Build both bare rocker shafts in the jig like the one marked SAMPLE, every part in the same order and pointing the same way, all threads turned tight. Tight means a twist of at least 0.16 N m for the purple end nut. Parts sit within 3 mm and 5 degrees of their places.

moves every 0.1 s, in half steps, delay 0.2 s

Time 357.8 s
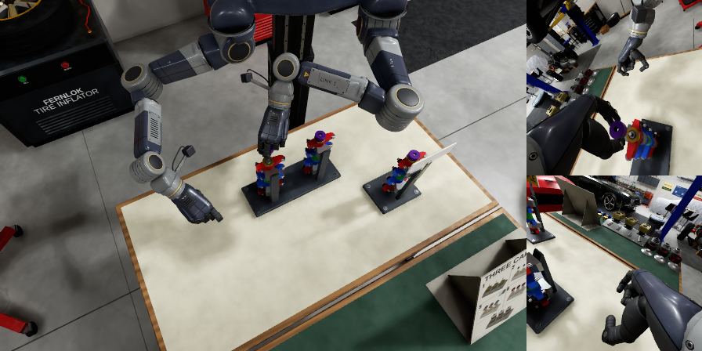C560 R458723350526594523567499426029t516517607i516577608m506543574r490540566l479539560e406675431 L499698388500600500529500596026t515476624i524434625m507434625r490457556l478458551e581658391

hold
hold
hold
hold
R501498503 L503518504
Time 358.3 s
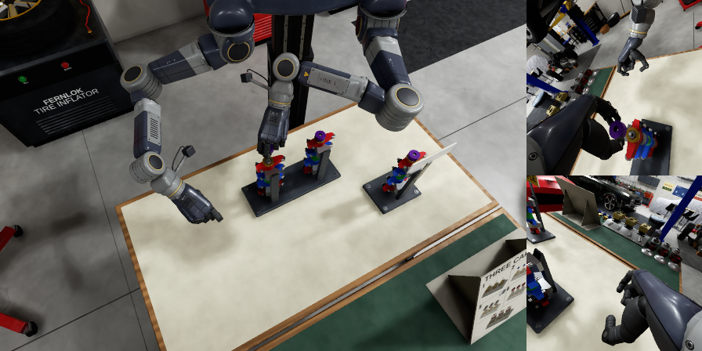C560 R458722350526594523567500426029t516517607i516577608m506543574r490540566l479539560e406675431 L499698388500600500529500596026t514475624i525434625m506434625r490457556l478458551e582658391

L505540503
L504552502
L504550502
L502536501e504512502
L501518503e502504501
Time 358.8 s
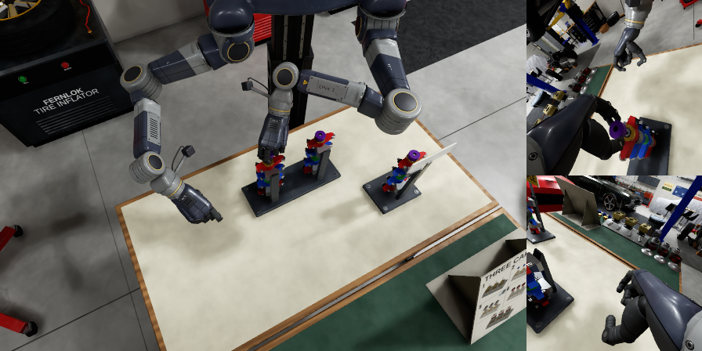C560 R458722350526594523567499426029t516517607i516577608m506543574r490540566l479539560e406675431 L500708388500600500529500596026t514475624i525435625m506434625r490457556l478458551e583664392

L501508503
L503506504
L503504504
hold
hold
